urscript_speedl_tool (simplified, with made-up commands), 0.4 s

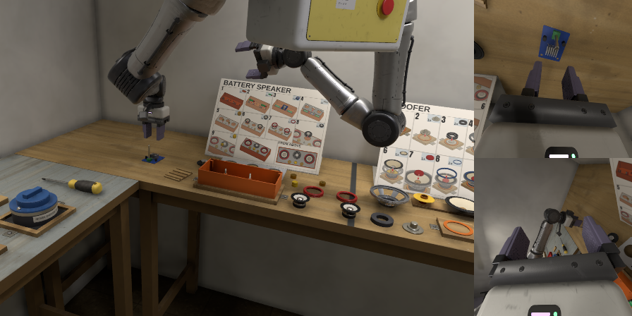R 40 157 1239, -87 21 44, 40 83 39, 94. L -259 431 1242, 0 100 0, -96 0 30, 37. Base. Camera 519, 3 37 93, 100 -7 0

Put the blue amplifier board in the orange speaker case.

right: speedl(in_tool([0.000, 0.000, 0.000, 0.00, 0.00, 0.00]), a=5)
right: rq_move(0)
left: speedl(in_tool([0.004, -0.010, 0.119, 0.00, 0.00, 0.20]), a=5)
left: rq_move(153)
set_base([0.000, 0.000, 0.000])
